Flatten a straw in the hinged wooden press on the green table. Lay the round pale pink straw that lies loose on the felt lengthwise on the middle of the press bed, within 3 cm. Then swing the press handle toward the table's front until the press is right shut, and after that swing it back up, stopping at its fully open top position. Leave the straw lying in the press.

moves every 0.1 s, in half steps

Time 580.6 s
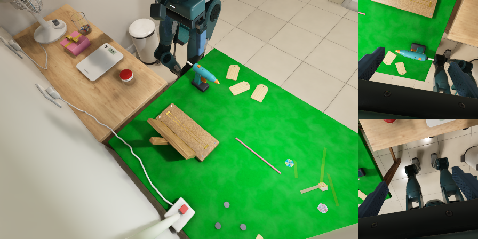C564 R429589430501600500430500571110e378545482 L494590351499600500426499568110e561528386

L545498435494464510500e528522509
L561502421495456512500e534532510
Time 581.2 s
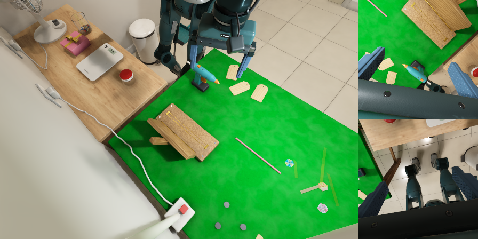C564 R429589430501600500430500571110e378545482 L516595326487599492403489521110e571541388

L605574426506436510500e516576500
L597590437507436508500e508576493
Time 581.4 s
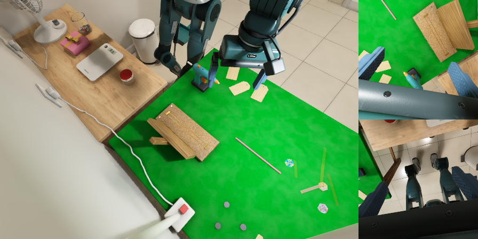C564 R429589430501600500430500571110e378546482 L526602318485598491401485498110e572549388

L586604448509440504500
L571608459512444500500e482572480
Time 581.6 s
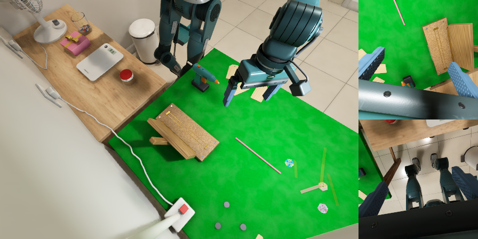C564 R429589430501600500430500571110e378545482 L535612312484598491404483476110e572557387

L555610471512450497500e473570481
L537602476511456496500e465562479
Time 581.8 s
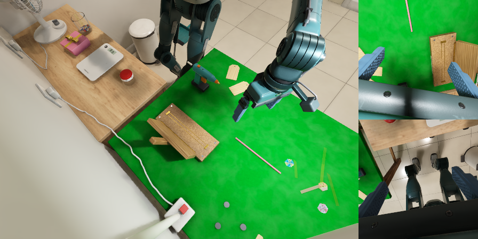C564 R429589430501600500430500571110e378545482 L541623309486599493410485459110e569564385

L525594483512462493500e457552478
L513576483510468490500e451538475
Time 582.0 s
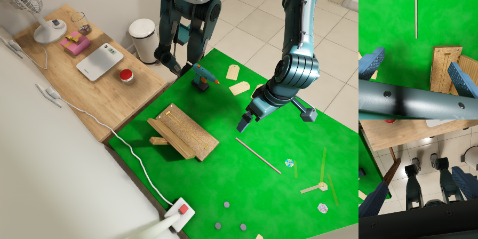C564 R429589430501600500430500571110e378545482 L544633307489599496417489446110e565570382

L505562485507474489500e454526476
L500546488505478488500e460518479
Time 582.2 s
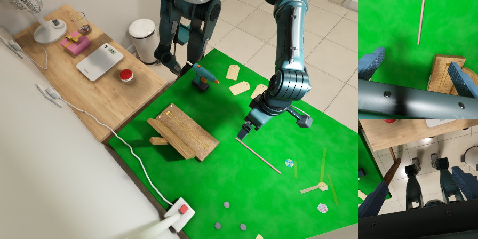C564 R429589430501600500430500571110e378545482 L545640305493600498422494438110e560573380

L499534491503484489500e465518483
L498522492502488492500e471512489
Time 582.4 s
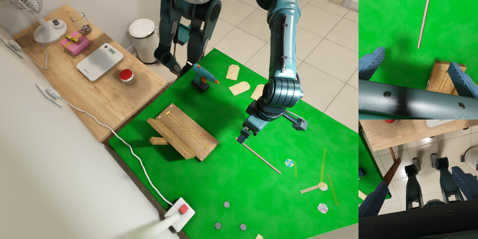C564 R429589430501600500430500571110e378545482 L544644304497600500426498433110e556575378

L499514494501492495500e478504490
L499506494
